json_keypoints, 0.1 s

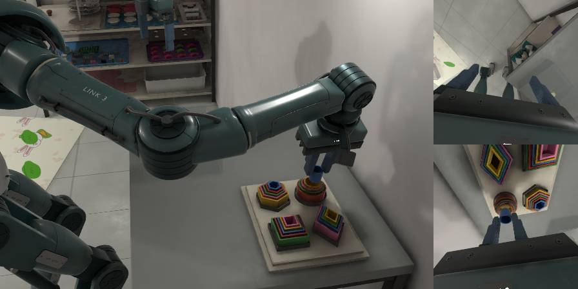R 458 -565 96, 11 23 -97, -89 46 1, 26. L 466 -5 187, 0 0 -100, 0 -100 0, 110. Base. Camera -113 -929 612, 53 62 -58, 76 -65 0
{"right": {"points": [444.9, -592.5, 212.0, 478.1, -575.9, 95.6, 437.2, -554.5, 96.1]}, "left": {"points": [465.7, -5.1, 307.5, 465.7, -70.1, 187.5, 465.7, 59.9, 187.5]}, "base": [0.0, 0.0, 0.000]}

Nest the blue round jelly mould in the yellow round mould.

{"right": {"points": [444.6, -590.4, 208.5, 476.2, -572.9, 92.2, 438.8, -553.3, 92.6]}, "base": [0.0, 0.1, 0.000]}
